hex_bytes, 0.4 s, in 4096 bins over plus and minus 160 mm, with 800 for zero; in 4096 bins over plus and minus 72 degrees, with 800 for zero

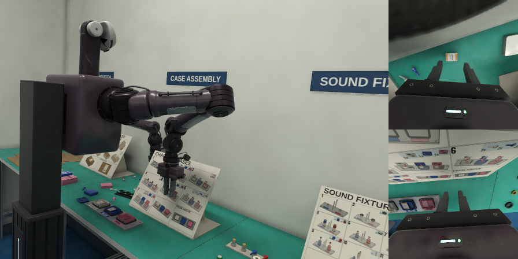R -73 401 1070, 0 100 0, 76 0 -65, 23. L -189 471 1586, 13 99 6, 45 0 -89, 52. Base. Camera 550, 1 12 99, 100 -8 0

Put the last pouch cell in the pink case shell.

800800800800800800CA285D7B98B281480977087D800800800
